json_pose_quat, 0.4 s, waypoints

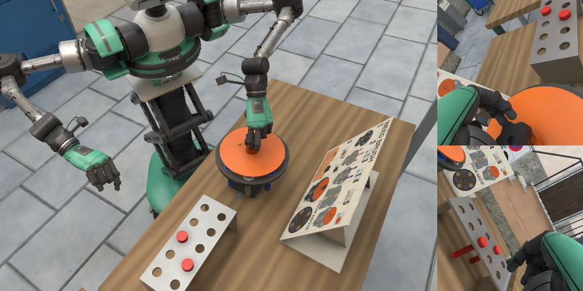R 475 -397 252, 48 -7 -87, 68 66 32, 27, tips 15 18 124, 15 76 125, 7 44 74, -10 40 66, -21 39 60. L 541 45 221, 0 -1 -100, -87 50 0, 56, tips 15 -11 124, 24 -82 126, 7 -82 126, -10 -41 64, -21 -39 59. Base. Camera 1066 -374 966, -57 32 -76, 54 84 -5
{"right": {"position": [0.475, -0.397, 0.252], "rotation": [0.242, 0.406, 0.879, 0.069], "gripper": 0.027, "thumb": [0.015, 0.018, 0.124], "index": [0.015, 0.076, 0.125], "middle": [0.007, 0.044, 0.074], "ring": [-0.010, 0.040, 0.066], "little": [-0.021, 0.039, 0.060]}, "left": {"position": [0.541, 0.045, 0.221], "rotation": [0.003, 0.502, -0.865, 0.004], "gripper": 0.056, "thumb": [0.015, -0.011, 0.124], "index": [0.024, -0.082, 0.126], "middle": [0.007, -0.082, 0.126], "ring": [-0.010, -0.041, 0.064], "little": [-0.021, -0.039, 0.059]}, "base": [0.000, 0.000, 0.000]}

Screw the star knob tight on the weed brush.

{"right": {"position": [0.475, -0.397, 0.253], "rotation": [0.238, 0.406, 0.880, 0.069], "index": [0.015, 0.077, 0.125], "middle": [0.007, 0.044, 0.073]}, "left": {"position": [0.541, 0.044, 0.222], "rotation": [0.005, 0.808, -0.589, 0.002], "index": [0.023, -0.082, 0.126], "ring": [-0.010, -0.040, 0.066]}, "base": [0.000, 0.001, 0.000]}
